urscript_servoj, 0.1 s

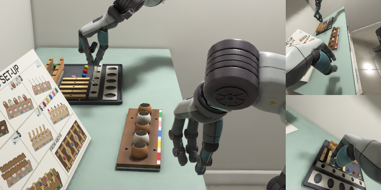R joints 84 60 -88 104 39 -63 74, 740 -339 143, 7 -2 -100, 96 -26 7, 0, tips 21 44 154, 25 63 155, 9 54 91. L joints 48 54 -32 92 95 -82 -60, 638 349 141, 0 0 -100, -15 99 0, 20, tips 21 -38 153, 30 -78 155, 6 -78 154. Torso joints 554. Base. Camera 923 974 559, -25 -89 -38, -96 26 2
servoj([1.4587, 1.0482, -1.5342, 1.8206, 0.6777, -1.0981, 1.2841]) # right
rq_move(255) # right
set_thumb([0.021, 0.044, 0.154]) # right
set_index([0.025, 0.063, 0.155]) # right
set_middle([0.009, 0.054, 0.091]) # right
servoj([0.8318, 0.9443, -0.5642, 1.6004, 1.6496, -1.4302, -1.0524]) # left
rq_move(213) # left
set_thumb([0.021, -0.038, 0.153]) # left
set_index([0.030, -0.078, 0.155]) # left
set_middle([0.006, -0.078, 0.154]) # left
set_torso([0.554])
set_base([0.000, 0.000, 0.0000])

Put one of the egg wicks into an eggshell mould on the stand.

servoj([1.4609, 1.0487, -1.5323, 1.8251, 0.6796, -1.1034, 1.2841]) # right
set_thumb([0.022, 0.048, 0.152]) # right
set_index([0.025, 0.065, 0.155]) # right
rq_move(212) # left
set_base([0.000, 0.000, 0.0001])
